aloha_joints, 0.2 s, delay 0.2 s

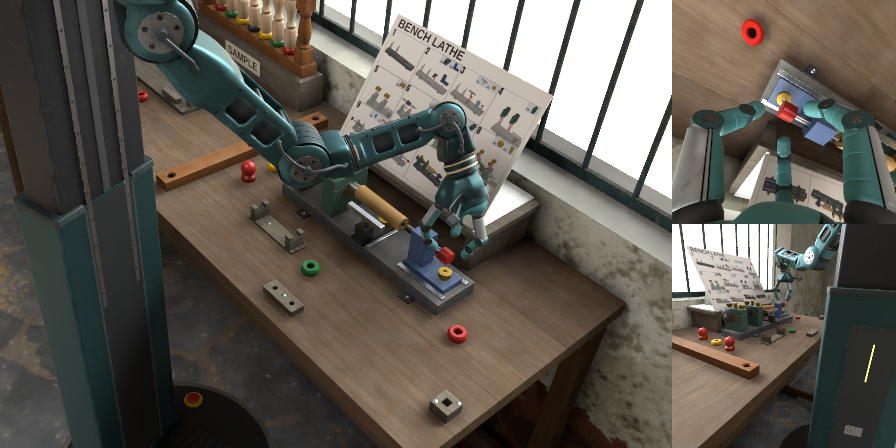R joints -50 34 71 -36 -87 -118, 457 348 142, -1 0 -100, -96 28 1, 53, tips 0 -35 152, 31 18 152, -30 17 152. Torso joints 789. Base. Camera 812 -753 1093, -37 68 -64, 84 53 7
[-0.871, 0.589, 1.243, -0.625, -1.519, -2.058, 0.36, 0.000, -0.035, 0.152, 0.031, 0.018, 0.152, -0.030, 0.017, 0.152, 0.789, 0.000, 0.000, 0.000]

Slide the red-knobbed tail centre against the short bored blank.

[-0.863, 0.597, 1.225, -0.628, -1.503, -2.055, 0.36, 0.000, -0.035, 0.152, 0.031, 0.018, 0.152, -0.030, 0.018, 0.152, 0.789, 0.000, 0.000, 0.000]
